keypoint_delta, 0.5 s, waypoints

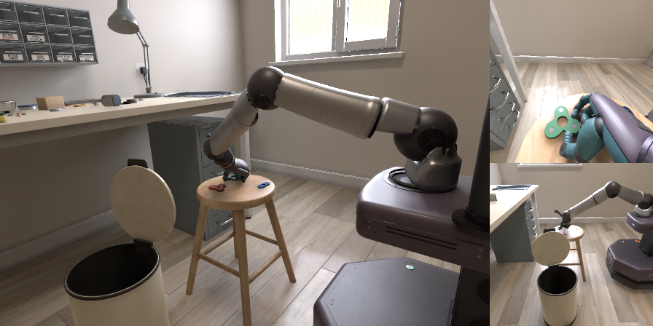R -58 397 1102, -21 86 46, 91 0 42, 15, tips 18 25 107, 18 65 108, 6 44 63, -10 42 57, -22 41 51. Camera 844, -1 29 96, 100 5 0

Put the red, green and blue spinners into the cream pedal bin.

R501475477508497510482497498t498501498i500493498m500500499r499501499l501500500
